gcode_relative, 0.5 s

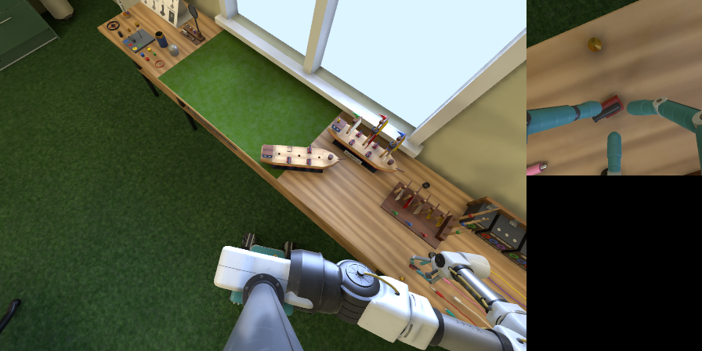R 178 -675 54, 0 0 -100, 99 14 0, 32, tips 0 -22 200, 19 11 200, -19 11 200. Base. Camera 28 -2 1196, 35 8 -93, 21 -98 -1

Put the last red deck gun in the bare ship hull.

G91 G1 X0.3 Y-0.7 Z-23.0 A0.1 B0.0 C-0.5 S31.3
